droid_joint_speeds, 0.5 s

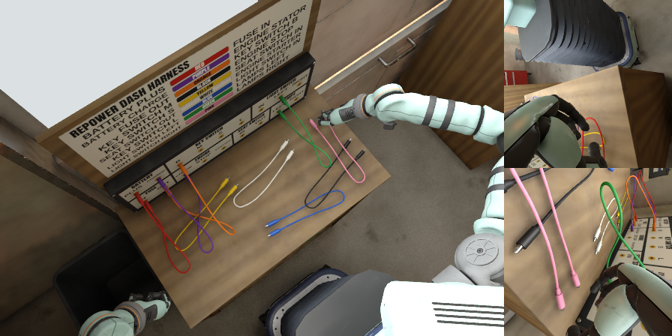R joints 50 78 -49 102 93 -43 -49, 571 -318 54, 57 -24 -79, 19 97 -16, 33, tips 13 8 95, 13 69 93, 5 36 62. L joints 58 103 -51 117 138 -70 -96, 445 343 144, 60 3 -80, 52 74 42, 10, tips 14 -23 90, 14 -56 91, 5 -36 63. Torso joints 208. Base. Camera 302 155 1075, 25 -18 -95, -59 -81 0

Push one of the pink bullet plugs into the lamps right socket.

[0.02, -0.07, 0.08, -0.07, 0.33, -0.02, -0.30, 0.86, 0.002, 0.024, -0.001, 0.004, -0.023, -0.001, 0.000, 0.000, 0.000, 0.00, 0.00, 0.00, 0.00, 0.00, 0.00, 0.00, 0.87, 0.000, 0.000, 0.000, 0.000, 0.000, 0.000, 0.000, 0.000, 0.000, 0.000, 0.000, 0.000, 0.000]
